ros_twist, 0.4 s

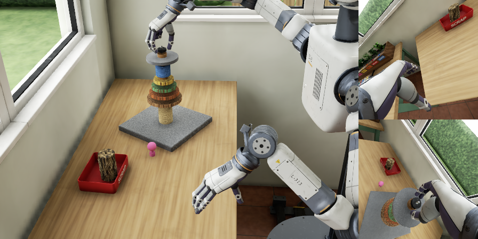R 592 -349 347, 0 0 -100, 96 30 0, 41, tips 15 19 124, 23 75 125, 6 75 125, -10 40 66, -21 39 59. L 492 321 162, 0 0 -100, -100 0 0, 96, tips 15 12 123, 21 -106 124, 4 -106 125, -13 -107 122, -28 -104 102. Base. Camera 658 1204 958, -7 -86 -51, -99 10 -3

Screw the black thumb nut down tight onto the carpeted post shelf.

right_twist: {linear: {x: 0.000, y: 0.000, z: 0.000}, angular: {x: 0.00, y: 0.01, z: 1.90}}
right_gripper: {position: 0.032}
right_thumb: {thumb_x: 0.000, thumb_y: 0.012, thumb_z: 0.000}
right_index: {index_x: 0.000, index_y: -0.012, index_z: 0.000}
right_middle: {middle_x: 0.000, middle_y: -0.013, middle_z: 0.000}
right_ring: {ring_x: 0.000, ring_y: 0.000, ring_z: 0.000}
right_little: {little_x: 0.000, little_y: 0.000, little_z: 0.000}
left_twist: {linear: {x: 0.000, y: 0.000, z: 0.000}, angular: {x: 0.00, y: 0.00, z: 0.00}}
left_gripper: {position: 0.096}
left_thumb: {thumb_x: 0.000, thumb_y: 0.000, thumb_z: 0.000}
left_index: {index_x: 0.000, index_y: 0.000, index_z: 0.000}
left_middle: {middle_x: 0.000, middle_y: 0.000, middle_z: 0.000}
left_ring: {ring_x: 0.000, ring_y: 0.000, ring_z: 0.000}
left_little: {little_x: 0.000, little_y: 0.000, little_z: 0.000}
cmd_vel: {linear: {x: 0.000, y: 0.000}, angular: {z: 0.000}}
